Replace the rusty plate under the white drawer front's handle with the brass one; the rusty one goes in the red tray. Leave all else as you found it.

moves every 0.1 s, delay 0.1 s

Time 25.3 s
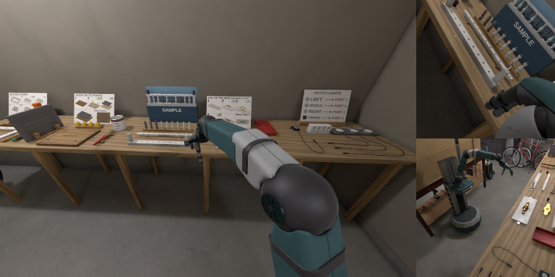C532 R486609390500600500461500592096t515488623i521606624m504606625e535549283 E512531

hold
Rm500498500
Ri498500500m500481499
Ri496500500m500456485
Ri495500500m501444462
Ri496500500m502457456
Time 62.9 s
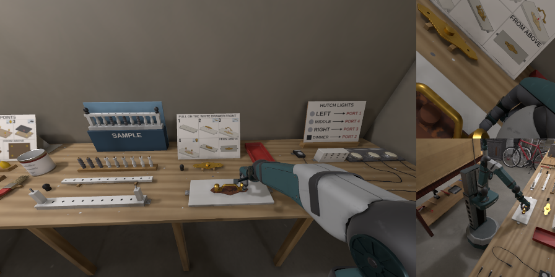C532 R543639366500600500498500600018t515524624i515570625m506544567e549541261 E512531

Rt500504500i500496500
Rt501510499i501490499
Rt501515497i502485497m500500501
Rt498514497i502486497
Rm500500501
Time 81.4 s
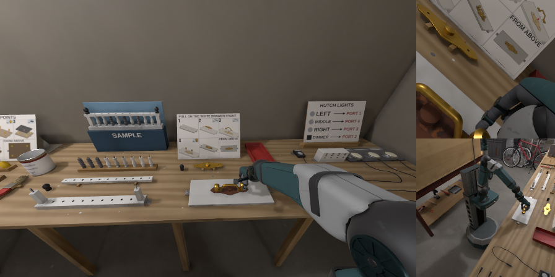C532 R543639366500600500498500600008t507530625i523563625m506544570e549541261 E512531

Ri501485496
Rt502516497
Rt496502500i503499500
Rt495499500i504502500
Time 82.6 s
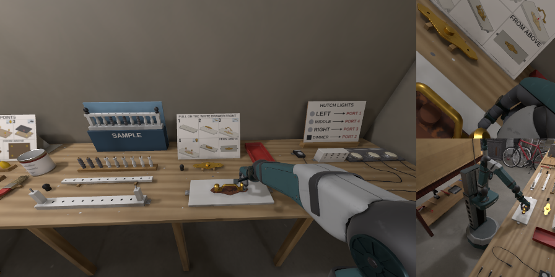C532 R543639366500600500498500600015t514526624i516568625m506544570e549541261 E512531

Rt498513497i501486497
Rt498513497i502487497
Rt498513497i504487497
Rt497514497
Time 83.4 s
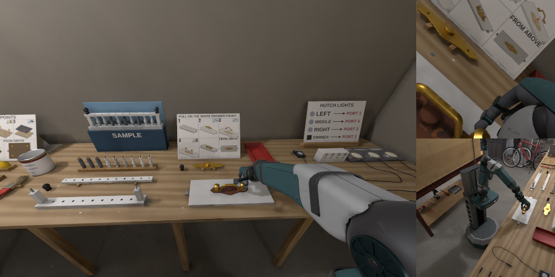C532 R543639366500600500498500600008t507531624i523563625m506544570e549541261 E512531

Rt501516498
Rt496503500i502498500
Rt495500500i503501500
Rt495499500i504503500
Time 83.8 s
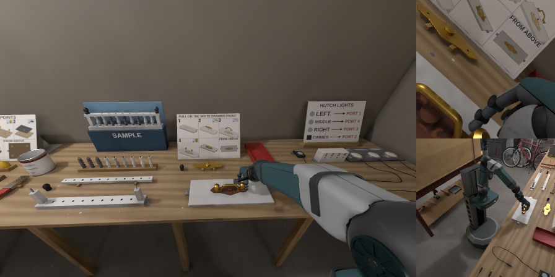C532 R543639366500600500498500600003t501534625i528559626m506544570e549541261 E512531

Rt499497500i501504500
Rt506494500i495507500
Rt513492500i489508500
Rt515493500i486506500
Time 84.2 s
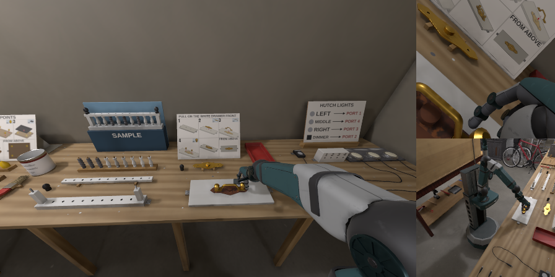C532 R543639366500600500498500600009t501530625i528565626m506544570e549541261 E512531

Rt511497499i489501499
Rt506505498i495494498
Rt503512497i500487497
Rt502514497i502486497
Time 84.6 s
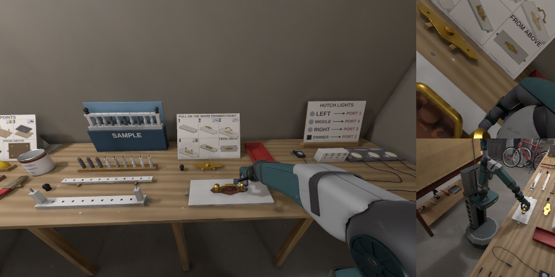C532 R543639366500600500498500600013t514528624i516566625m506544570e549541261 E512531

Rt499513497i502487497
Rt498513497
Rt497513497i503487496
Rt497514497i504487496
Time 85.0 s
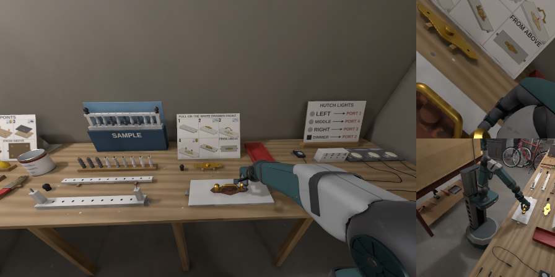C532 R543639366500600500498500600011t513529624i517565625m506544570e549541261 E512531

Rt497515497i505486496
Rt497516498i504486497
Rt499516498i503485497
Rt501516498
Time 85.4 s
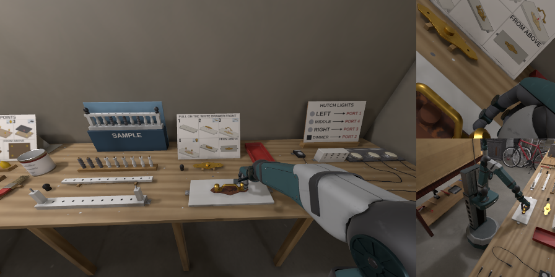C532 R543639366500600500498500600006t505532625i525561625m506544570e549541261 E512531

Rt502516498i499486496
Rt503509499i499492497
Rt499503500i502498499
Rt496498500i504503500
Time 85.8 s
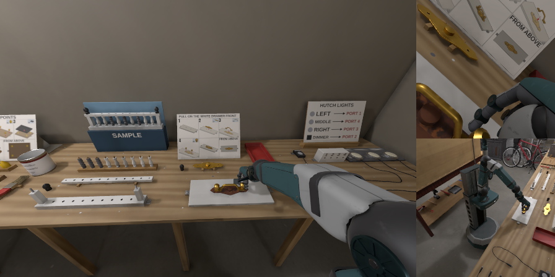C532 R543639366500600500498500600002t501534625i529559625m506544570e549541261 E512531

Rt497497500i502504500
Rt503494499i497507500
Rt510492500i489508500
Rt515492500i486507500
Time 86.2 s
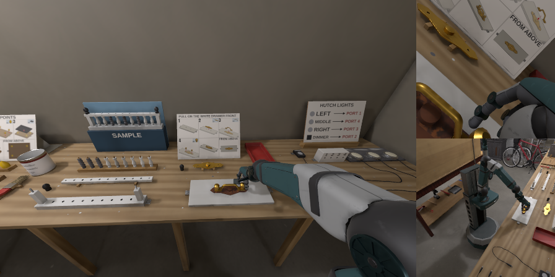C532 R543639366500600500498500600010t503530625i527565625m506544570e549541261 E512531

Rt499501500i501499500
Rt502500500i499500500m500500502
Rt505498499i496501500m500499505
hold
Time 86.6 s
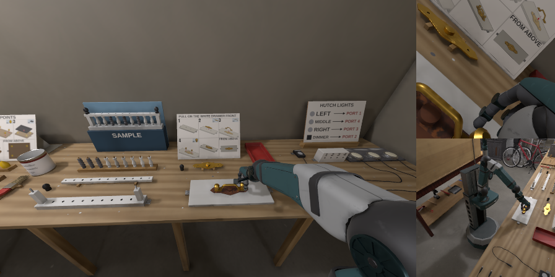C532 R543639366500600500498500600014t509527625i521568625m506544571e549541261 E512531

Rt506508500i494500500m500500503
Rt502505500i497497500
Ri499496500
Rt501499499i500495500
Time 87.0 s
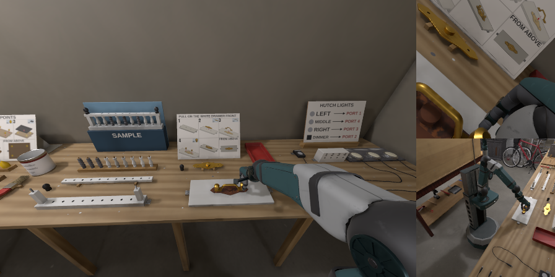C532 R543639366500600500498500600012t515528625i515567626m506544574e549541261 E512531

Rt500503499i500499500
Rt501508498i501496499m500500499
Rt501513497i501492497m500500497
Rt501515497i501489497
Ri501489497m500500497
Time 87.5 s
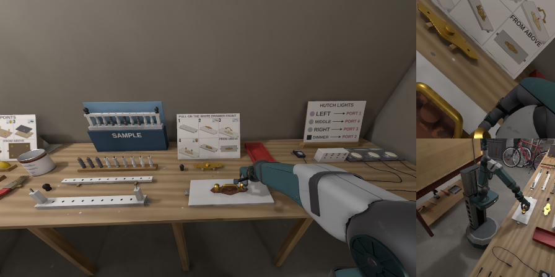C532 R543639366500600500498500600010t515529624i515565625m507544572e549541261 E512531

R500497500m500500497
R500495501t501513496m500500497
R500494501m500500497
R500500500m500500497
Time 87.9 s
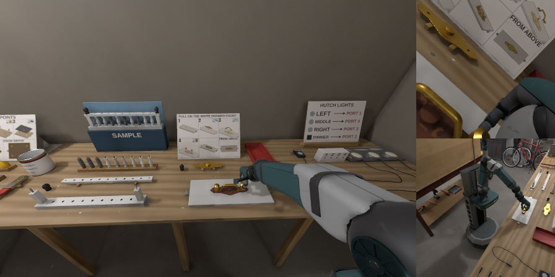C532 R543638366500600500498500600010t515529625i515565625m507544569e549541261 E512531

hold
Rm500500497
hold
Rm500500497
hold
Rt500508498i501493498
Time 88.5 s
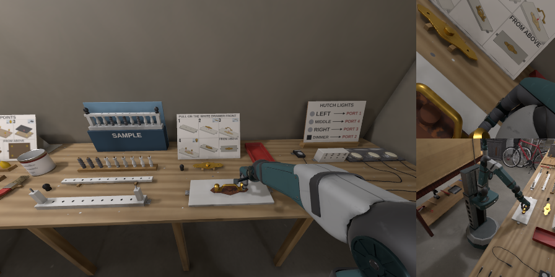C532 R543639366500600500498500600010t515529624i515565625m507544564e549541261 E512531

R500500501t500502500i500498500m500500501
Rt500498500i500502500
Rt500497500i500504500
Rt500497500i500504500
hold
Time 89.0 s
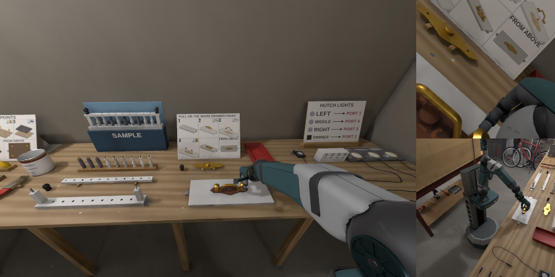C532 R543638366500600500498500600015t515526625i515569625m507544565e549541261 E512531

Ri500501500
Rt500498500m500500504
Rm500500506
Rm500500506
Rm499500505
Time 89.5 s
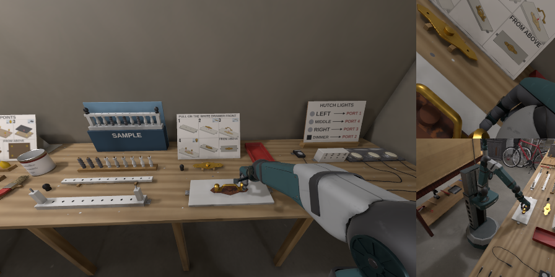C532 R543639366500600500498500600018t515524625i515570625m507544569e549541261 E512531

R501501500m499499503
Rm500500502
R500501500m500500502
hold
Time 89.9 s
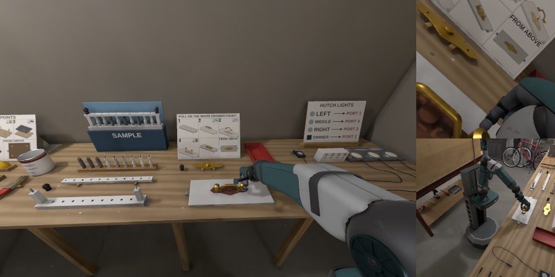C532 R543639366500600500498500600018t515524625i515570625m506543573e549541261 E512531

hold
Rt500504500i500498500
Rt500507500i500495500
hold
Rt500503500i500495500
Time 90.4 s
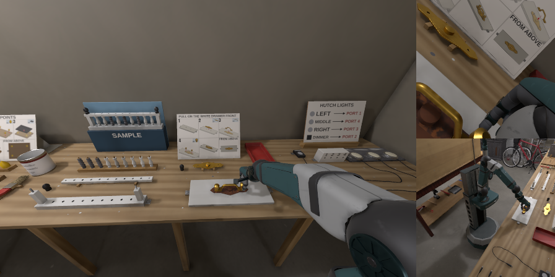C532 R543639366500600500498500600012t515528625i515567625m506543574e549541262 E512531

Rt500500499i500495500
Rt501506498i501497499
Rt501510497i501494498m500500498
Rt501514497i501491497m500500497
hold
Rm500500497
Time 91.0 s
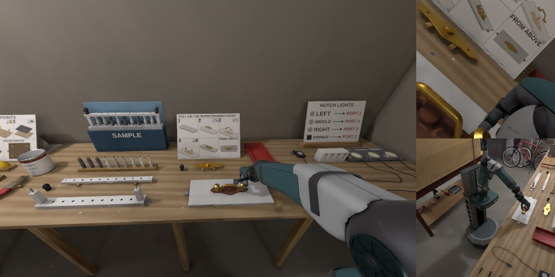C532 R543639366500600500498500600010t515529624i515565625m506543572e549541262 E512531

Rm500500497
Rm500500497
hold
Rm500500497
hold
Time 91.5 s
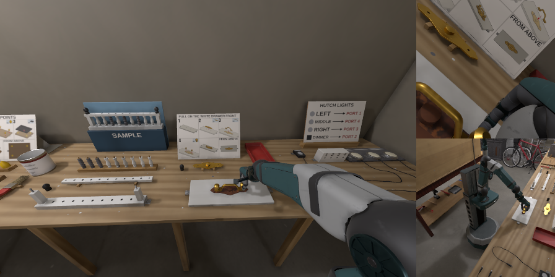C532 R543639366500600500498500600010t515529625i515565625m506543568e549541262 E512531

hold
Rm500500497
hold
hold
Rm500501498
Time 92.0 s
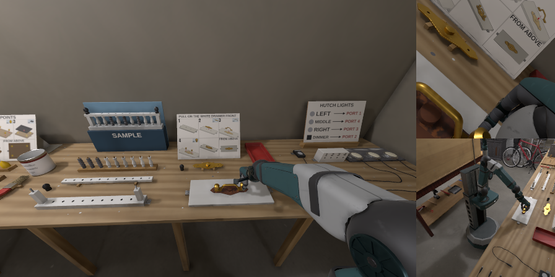C532 R543639366500600500498500600010t515529625i515565625m507544564e549541262 E512531

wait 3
Rt501508498i501492498m500500501
Rt500498500i500502500m500500502
Rt500495500i500505500m500500503
Rm500500503
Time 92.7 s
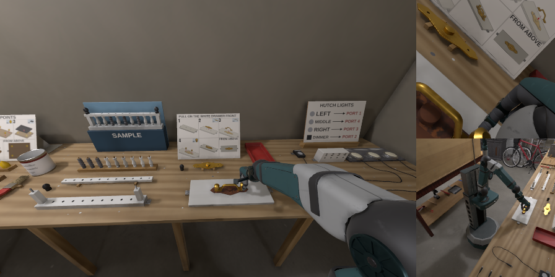C532 R543639366500600500498500600014t515527625i515567625m507544564e549541261 E512531

hold
Rm500500502
hold
Rt500504500i500496500m500500502
Rt501510499i501490499
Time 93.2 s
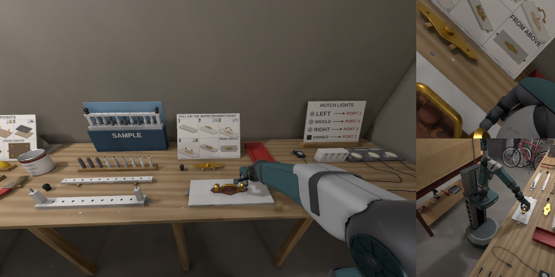C532 R543639366500600500498500600017t515525625i515569625m507544567e549541262 E512531

Rt501515497i502485497
Rt498514497i502486497m500500501
hold
Rt497513497i503488497
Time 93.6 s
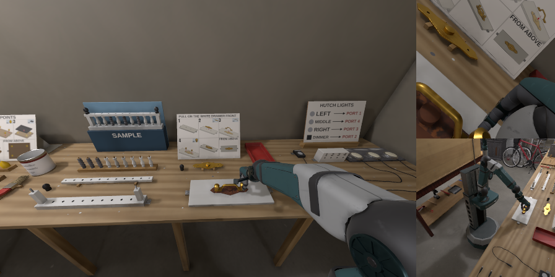C532 R543639366500600500498500600011t514529625i516564625m507544568e549541262 E512531

Rt497514497i504487496m500500501
Rt497515497i505487496
Rt497516497i504486496
Rt498517497i503486496
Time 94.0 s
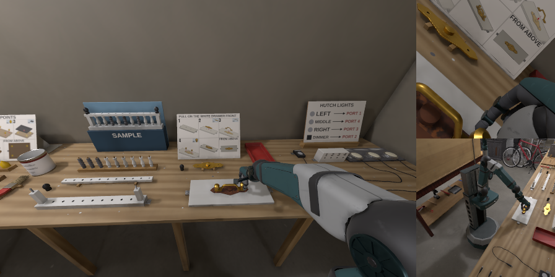C532 R543639366500600500498500600009t508530625i522563625m507544569e549541261 E512531

Ri501486496
Rt501517498i500486496
Rt496504500i503497500
Rt495501500i505500500
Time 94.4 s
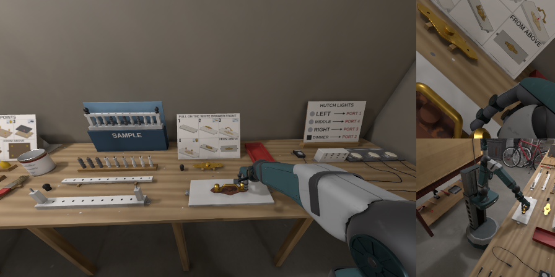C532 R543639366500600500498500600003t502534625i527560625m507544569e549541261 E512531

Rt495499500i505502500
Rt498497500i501504500
Rt505494500i495507500
Rt512492500i488508500
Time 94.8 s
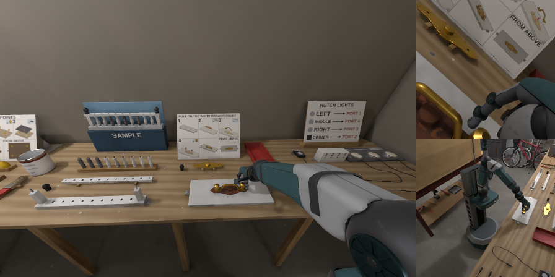C532 R543639366500600500498500600009t501530625i528565625m507544569e549541262 E512531

Rt515493500i486506500
Rt511497499i489501499
Rt507506499i495494499
Rt503513497i499487497
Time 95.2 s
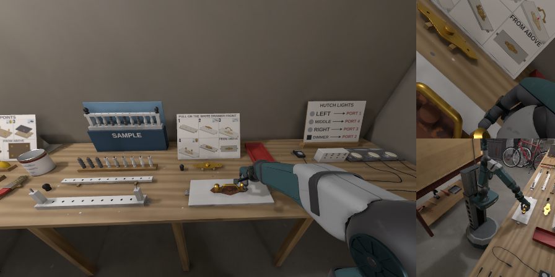C532 R543639366500600500498500600014t514526625i516567625m507544569e549541262 E512531

Rt502515497i501486497
Rt498513497i502487497
Rt498513497i503488497
Rt497514497i504488497
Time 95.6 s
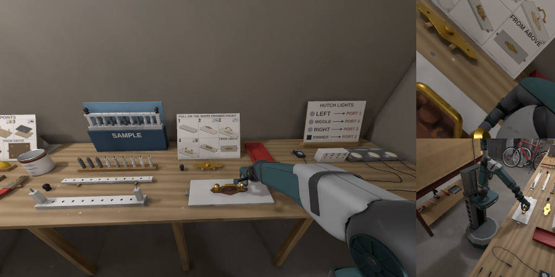C532 R543639366500600500498500600011t513529625i516564625m507544569e549541261 E512531

Rt497515497i504487497
Rt497516497i504487496
Rt498516497i504486496
Rt499517497i503486496
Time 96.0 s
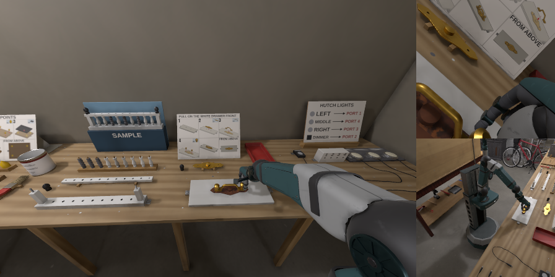C532 R543639366500600500498500600008t507531625i522563625m507544569e549541261 E512531

Rt501517498i502486497
Ri499486496
Rt496502500i503499500
R500501501t495499500i504502500
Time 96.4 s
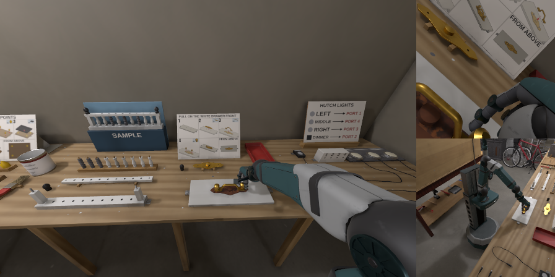C532 R543639366500600500498500600002t501534625i528559625m507544569e549541261 E512531

Rt496497500i503504500
Rt502495500i498506500
Rt510493500i491508500
Rt515492500i486507500
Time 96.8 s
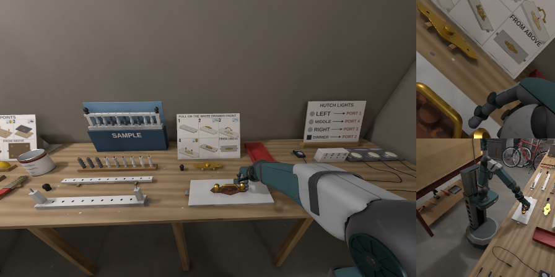C532 R543639366500600500498500600009t502530625i528565625m507544569e549541262 E512531

Rt513495499i487504500
Rt508502499i493497499
Rt504510498i498490498
Rt502515497i501485497
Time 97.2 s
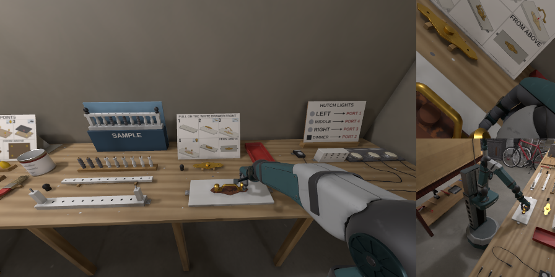C532 R543639366500600500498500600012t514528625i516565625m507544569e549541262 E512531

Rt499514497i502487497
hold
Rt498514497i503488497
Rt498515497i504488497
